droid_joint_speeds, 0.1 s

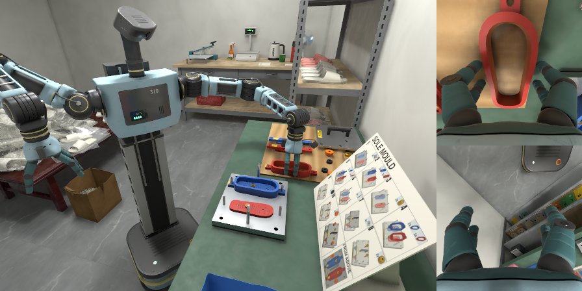R joints 25 132 -22 135 -56 71 112, 302 -360 197, 0 0 -100, 0 100 0, 112, tips 19 -66 131, 19 66 131, -19 66 131, -19 -66 131. L joints 76 64 -84 73 -94 82 -41, 515 451 35, 0 0 -100, 64 -77 0, 87, tips 18 51 131, 19 -51 131, -19 -51 131, -19 51 131. Torso joints 683. Base. Camera 1052 -256 603, -74 47 -48, 55 83 -3

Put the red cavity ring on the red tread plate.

[0.00, 0.00, 0.00, 0.00, 0.00, 0.00, 0.00, 0.00, 0.000, 0.000, 0.000, 0.000, 0.000, 0.000, 0.000, 0.000, 0.000, 0.000, 0.000, 0.000, 0.00, 0.00, 0.00, 0.00, 0.00, 0.00, 0.00, 0.35, 0.000, -0.118, 0.000, 0.000, 0.103, 0.008, 0.000, 0.139, -0.008, 0.000, -0.138, -0.008, 0.000, 0.000, 0.000, 0.00]
